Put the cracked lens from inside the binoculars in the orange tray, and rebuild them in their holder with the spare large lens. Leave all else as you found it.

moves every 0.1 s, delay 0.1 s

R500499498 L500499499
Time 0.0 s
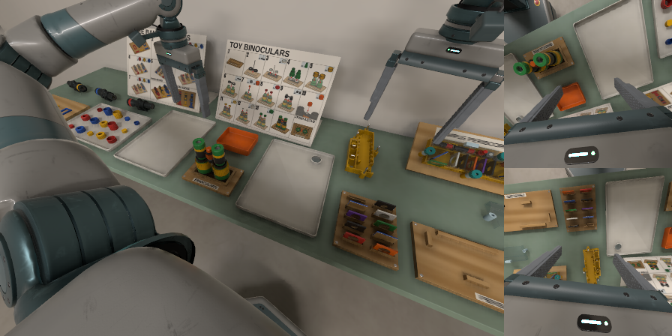C548 R583564342500600500421500561128e623511268 L453582391500600500421500561128e383536348

B499502505
B495508516
B489516532
B484523547
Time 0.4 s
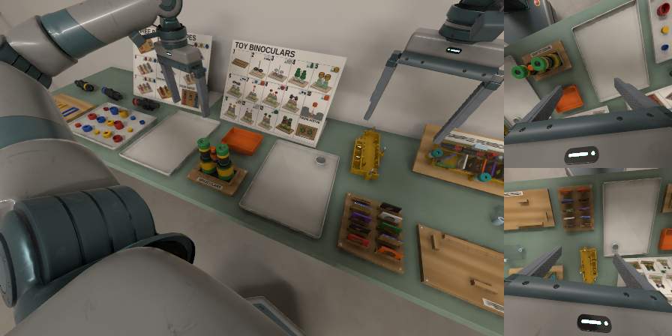C547 R583565342499600500421500561128e623511266 L452581391499600500421499561128e384536349

B480529559
B477533567
B476534571
B476533571
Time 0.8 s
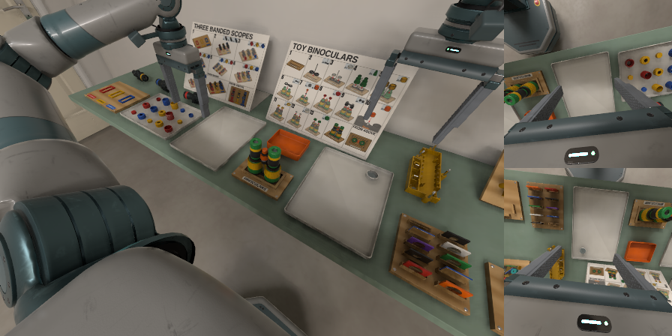C548 R583564342500600500421500561128e623511267 L452582391500600499421500561128e383536347

L502497497 B478531566
B481527558
B485521546
B490514531
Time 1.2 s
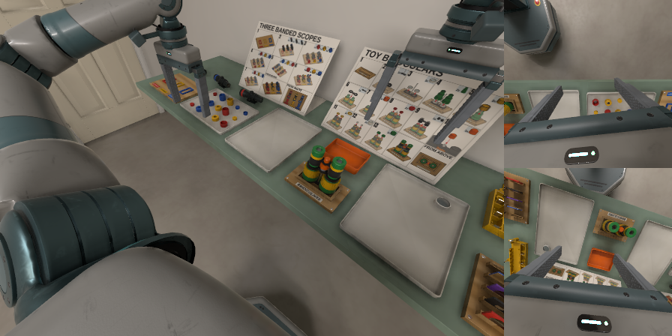C548 R584564342500600500421501561128e626511265 L453582391500600500421500561128e387536349

B496507514
hold
hold
hold
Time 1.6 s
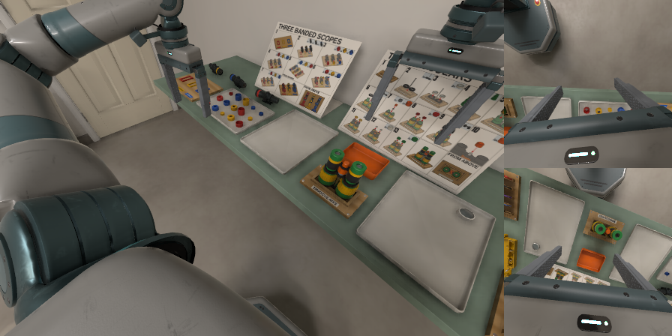C548 R584565342500600500421500561128e624511268 L453581391500600500421500561128e383535348

hold
R497498499
hold
hold
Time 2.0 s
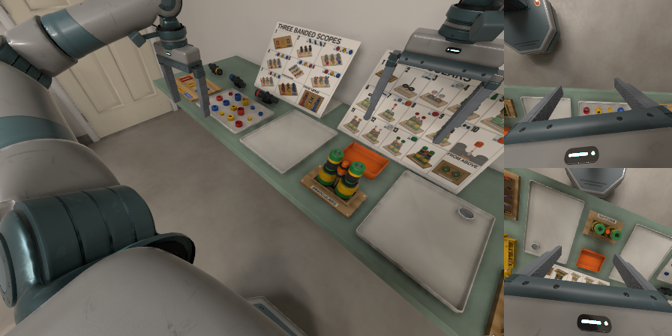C548 R583564342500600500421500561128e623511268 L453582391500600499421500561128e383536348

R500500498500505500460 L501499499500500500460
R497501497500511500460 L500499498500500500460
R495502496500518500460 L499499498500500500460
R494504495500522500460 L499499498500500500460
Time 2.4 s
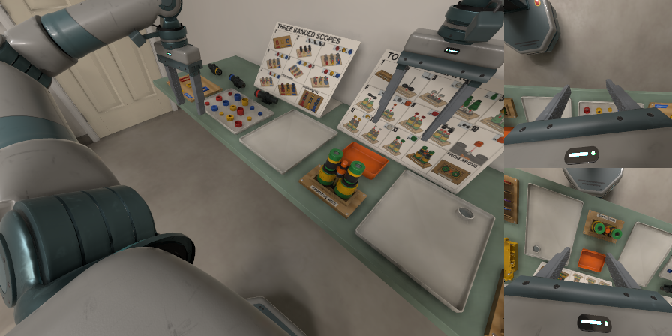C548 R582565342500600500427500568076e623510268 L453582391500600499421500561076e383536348

R495505495500525500460 L500498499
R495505495500526500481
R495505495501526500500
R495506495501526500500
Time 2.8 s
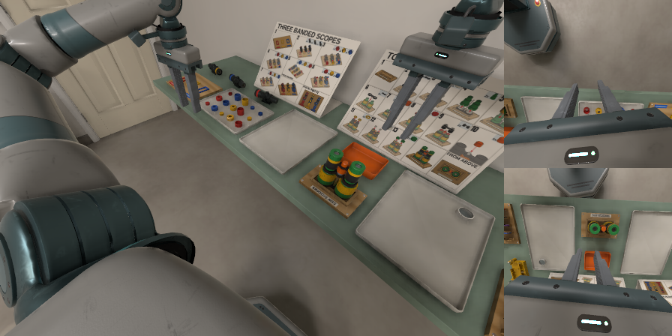C548 R581566341500600499445501584030e623510267 L453581391500600499421500561048e383536348

R494506495500526500500
R494506494500526500500
R494507495500526500500e497495500
R494507495500526500500
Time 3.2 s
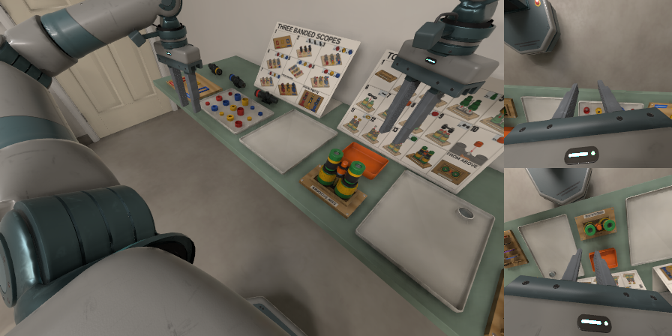C548 R579569339500600500474500597030e623509267 L453581391500600499421500561048e383536348

R495507495500526500500
R495507495501526500500
R495508495501526500500
R495508495500526500500
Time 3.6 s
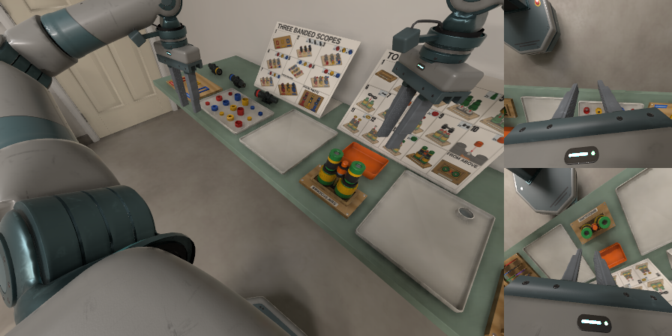C548 R578571338501600500499500600030e623507266 L453581391500600499421500561048e383536348

R494509495500526500500
R494509495500526500500
R494509495500526500500
R494509495500527501500
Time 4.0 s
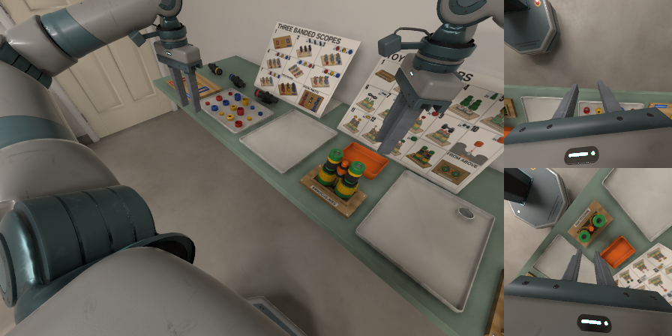C548 R575575337501600500531500595030e622506266 L453581391500600499421500561048e383536348

R495510495500527500500e497496500
R495510495501526500500e497495500
R495510495501526500500e497495500
R494511495501525500500e497497501
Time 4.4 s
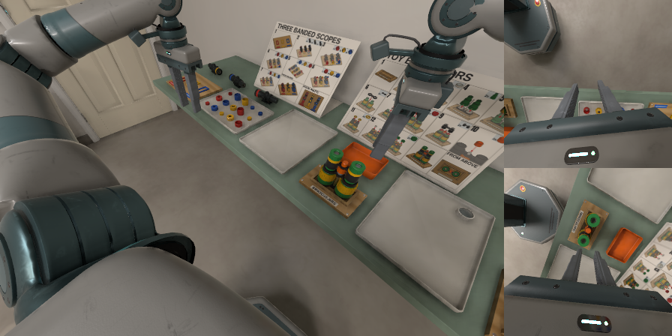C548 R574578336501600500557500582030e622504266 L453581391500600499421500561048e383536348

R495510495500523500500
R496508496500519500500
hold
R499502498
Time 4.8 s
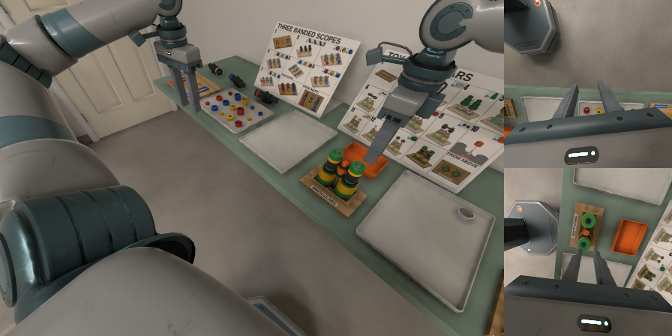C548 R572581335501600500573500568030e621504266 L453581391500600499421500561048e383536348

R500500498500503500500
hold
hold
hold
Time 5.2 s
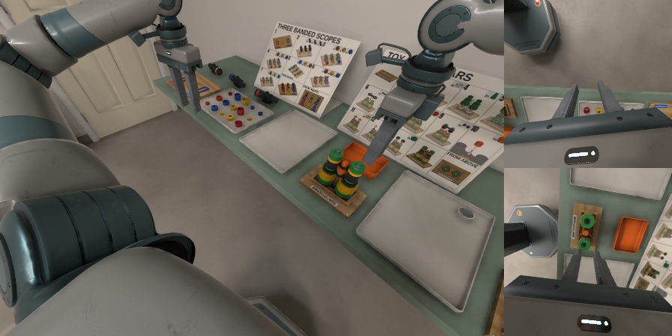C548 R572581335501600500575500566030e621503266 L453581391500600499421500561048e383536348

hold
hold
R500499498 L500498497
R500498497
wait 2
L500498498
hold
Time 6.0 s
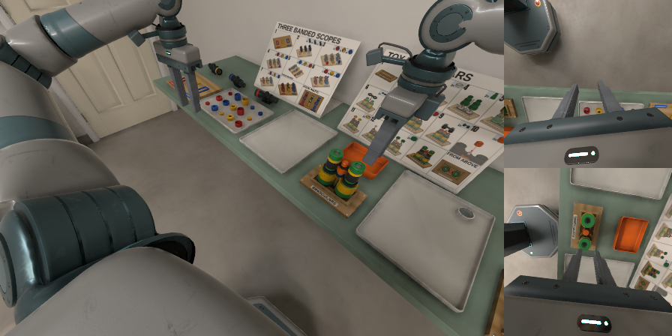C548 R572581335501600500575500566030e621503266 L453581390500600499421500561048e383536348

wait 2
L501499498
L504500498500498499500
L508500498500497498500
L513501498500495497500
L517501498500493497500
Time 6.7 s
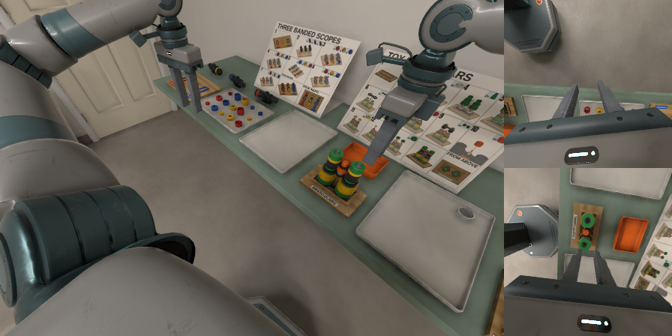C548 R572581335501600500575500566030e621503266 L455581390501600499419502559048e383535348

L521502497499492496500
L526502496499490495500e509498508
L530503495498488494500e510499509
L535504494497487493500e512501511
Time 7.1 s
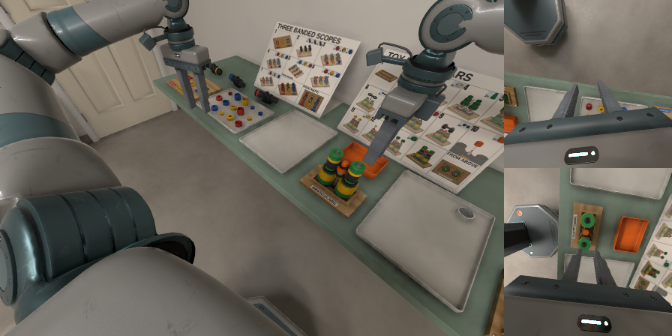C548 R572581335501600500575500566030e621503266 L462582390506600499414506550048e385534350

L539505493496486492500
L543506491495484491500
L546507490494483490500e515500512
L549508487493482490500e516503513
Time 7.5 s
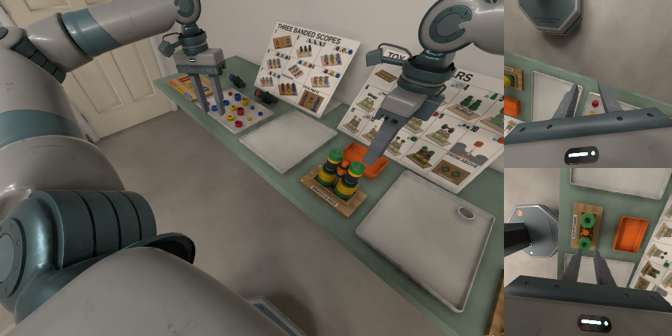C548 R572581335501600500575500566030e621503266 L475585388515599495408516535048e390534354

L552509485491481490500e516507514
L554509482489480489500e519507515
R500499499 L556508479487479489500e519509515
L557508477485479489500e519512515
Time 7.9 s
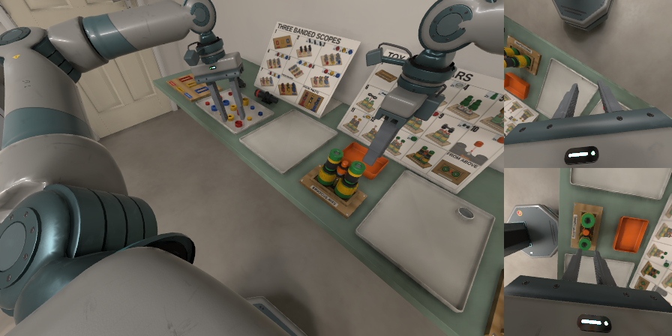C548 R572581335501600500575500566030e621503266 L489588384525596490405526516048e394535357

L558508474483478489500e520514515
L557508473481478490500e520517515
L556507471479478490500e520518514
L555505471478478491500e521520514
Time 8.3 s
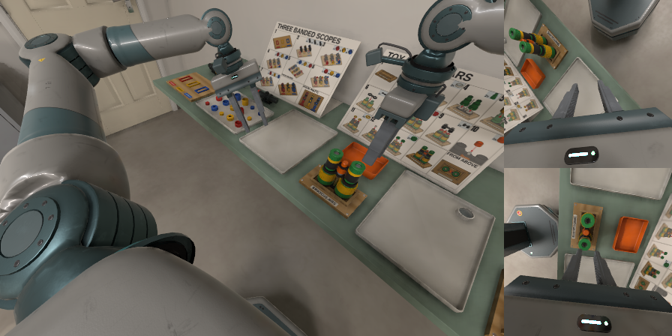C548 R572581335501600500575500566030e621503266 L509591375540589480409537484048e401540363

L553503470477478491500e518523512
L550502470476479492500e517524511
L546501471475480493500e516525510
Re499501502 L543500472475481494500e516525508
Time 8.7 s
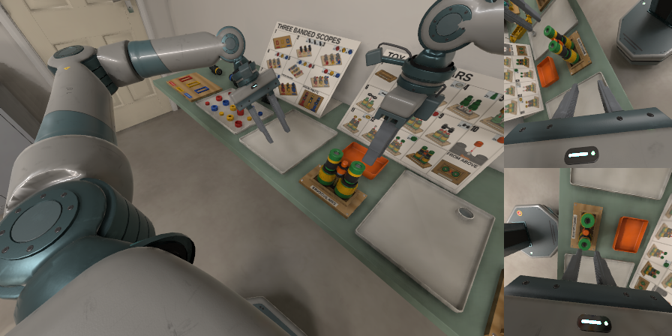C548 R572581335501600500575500566030e621503266 L523592367552580470418537457048e406545366

L540498474475482495500e514525507
L537497476475483495500e514525506
L533496478476484496500e510525504
L528496481477485497500e510524503
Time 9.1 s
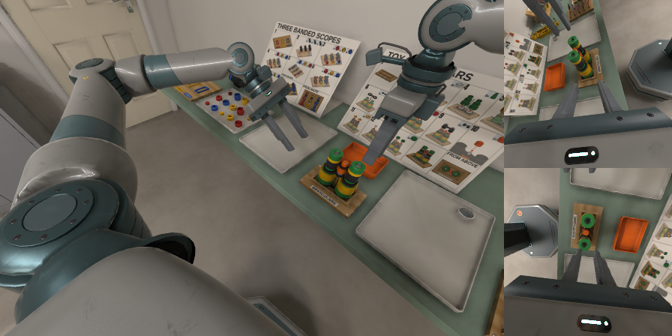C548 R572581335501600500575500566030e620503266 L537592359563566461432524431048e411553368

L525495483479487497500e509524502
L521496485481489498500e506522501
L518496488483490498500e507518501
L515496490486492499500e506515501
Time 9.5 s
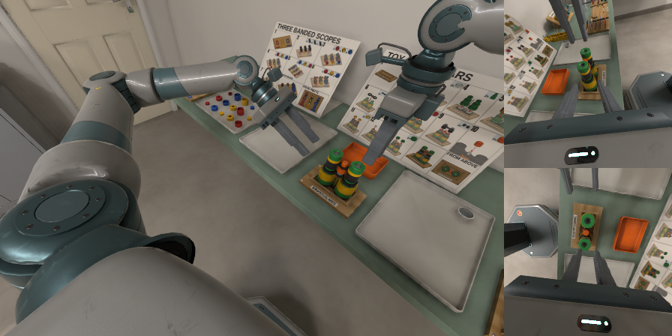C548 R572581335501600500575500566030e620503266 L544591354570556456442509419048e413560369

L512496492489493499500e504514500
L508497494492495499500e504510500
L505497496495497499500
hold
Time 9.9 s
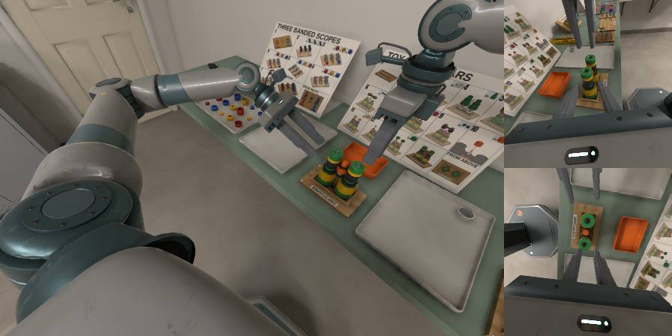C548 R572581335501600500575500566030e620503266 L547590353573551455447501415048e414563369

hold
hold
R487498507501500501500 L510505494
R475500515 L520511489
R470514519 L527516484499500500500
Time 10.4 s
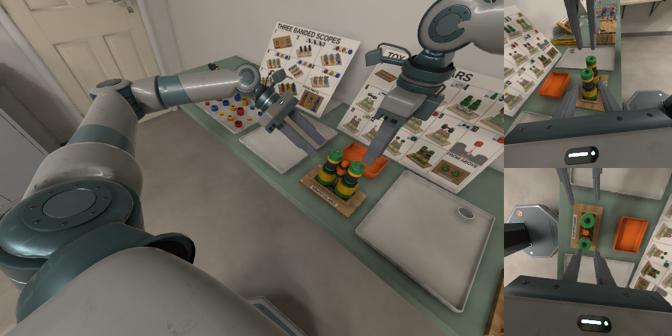C547 R570581336500600500575500566030e619503268 L549591352574550455448500415048e416565370

R474531517 L527516483
R484537511 L522514485
R492534504 L517510488
R497521500 L511506492
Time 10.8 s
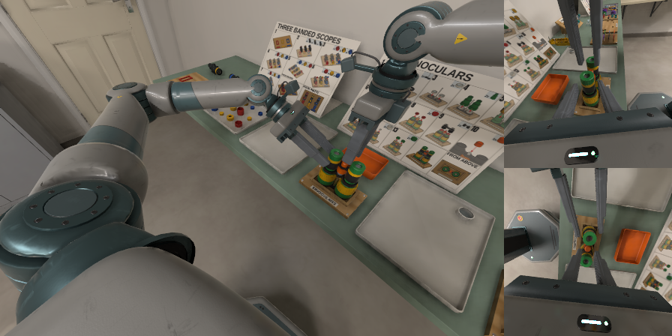C548 R563589341500600500575500566030e614509274 L557596347574550454448499415048e423568371

hold
hold
hold
hold
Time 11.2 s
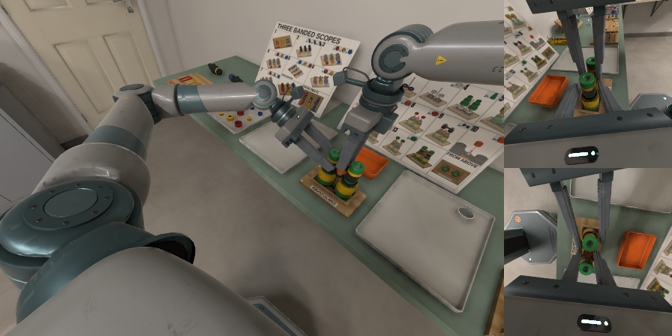C548 R562594341500600500575500566030e615510275 L559597346574549454448499415048e424568372

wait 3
R500499499 L500499499
hold
hold
R500499499500500500470 L500499499501500500460
L500499499501500500460
L500499499500500500466
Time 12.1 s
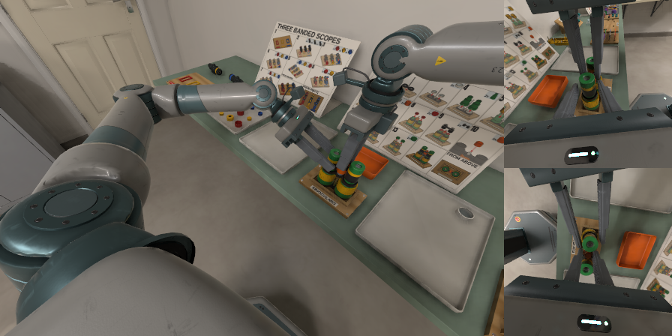C548 R562594341500600500575500566015e615510275 L559597346574550454448500415033e424568372

L500499499500500500500
L500503499
L501509499
R500497498 L500513499
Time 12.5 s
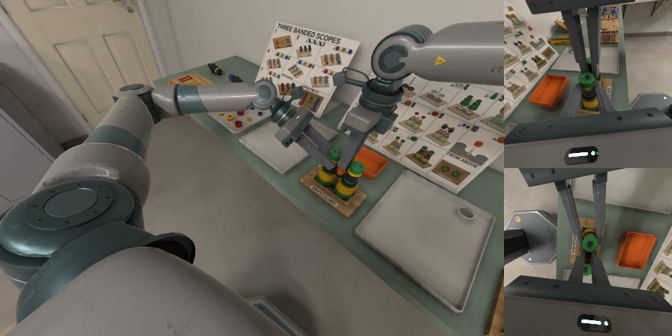C548 R562594341500600500575500566015e614510275 L559597346574549454448500415033e424568372

R500493498
R500487498
R500481499
R503471499
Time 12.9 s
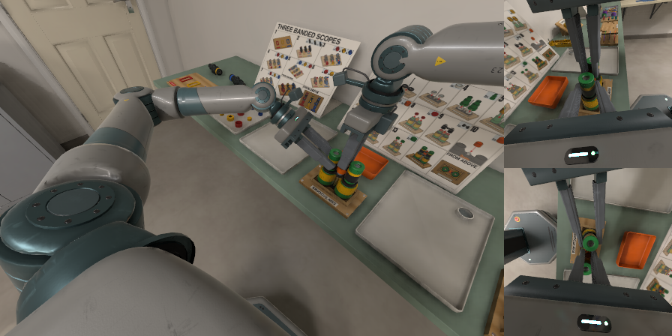C547 R562592341500600500575500566015e615509275 L559598347575547454447500415033e424570372

R509460500e498480490
R523461499 L501510499
R540474498 L501504499
R553498496 L501502499
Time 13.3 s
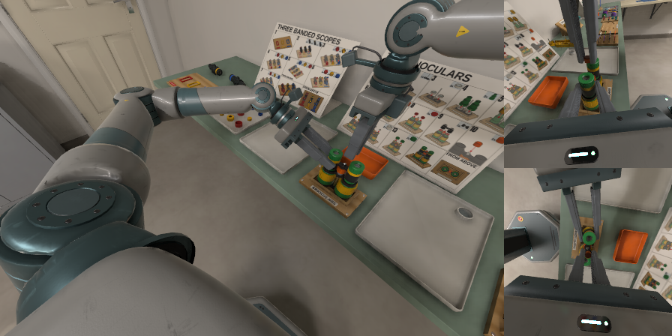C547 R566581342500600501575500566015e616504271 L559598347575547454448500415033e424570372

R558520496 L501501499
R556537496 L500494499
R550547496 L500482498
R541555497 L500470498
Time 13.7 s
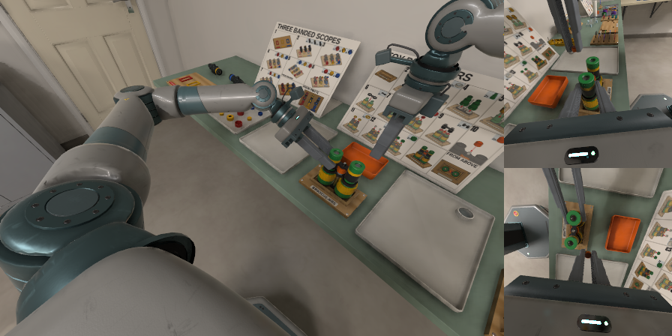C548 R583587341499600500575501566015e625511266 L559597347574549454448499415033e424568372

R531561496 L500462498
R520565497e512536503 L500467498
R511565497 L500478498
R505557498
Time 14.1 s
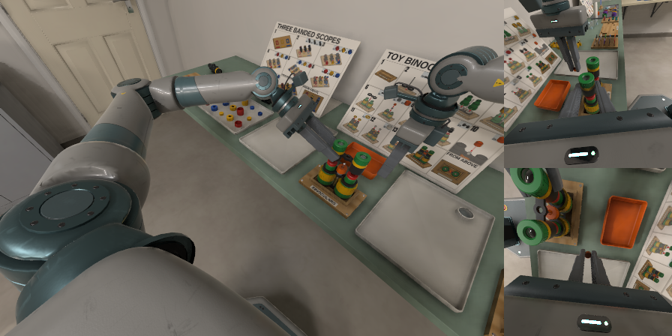C548 R593606340499600500575501566015e630522265 L559587346574550455448500415033e424564373

R501544499
R500528499
hold
R500505499
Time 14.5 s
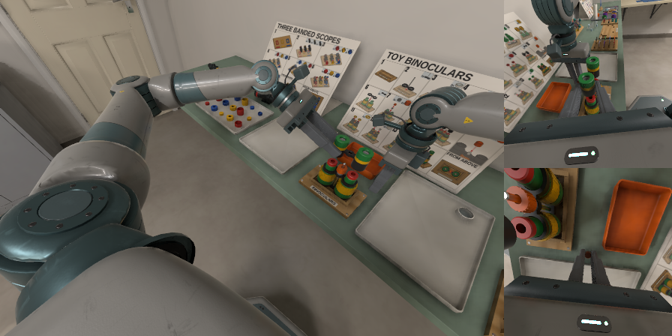C548 R593620340500600500575500566015e631528267 L559586346574550455448500415033e425563373

hold
L500499499
hold
hold
R500500498500500500521
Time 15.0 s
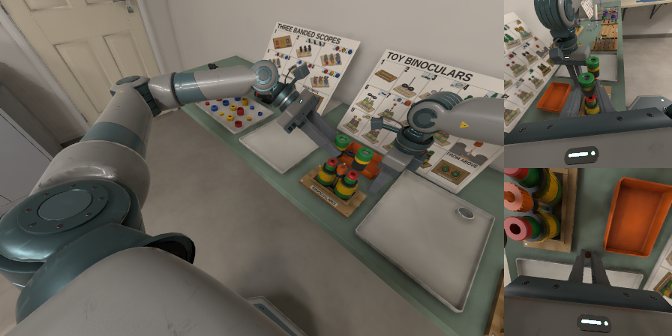C548 R593621340500600500575500566015e631529267 L559586346574550454448500415033e425563373

hold
hold
R500499499
R499491499 L498496504
R498478499 L494491514
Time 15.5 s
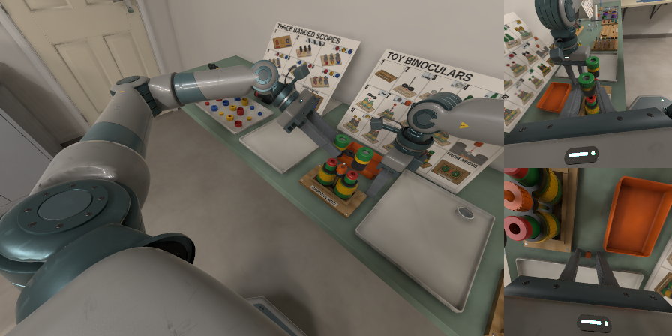C548 R593621340500600500575500566036e631529267 L559586346574550454448500415033e425563373

R493462499 L488491529
R485448500 L482497544e490499497
R476441500 L478504554
R467440501 L476511560
